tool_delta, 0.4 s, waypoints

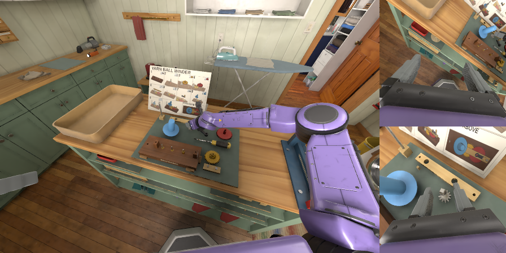R 11 523 537, -37 69 63, 86 -1 52, 46. L -427 309 114, 8 74 66, 98 -19 10, 94. Base. Head -6 46. Camera 592, 0 72 70, 100 0 0

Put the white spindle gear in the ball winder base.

R497500511500500500500 L500500500 B500500500
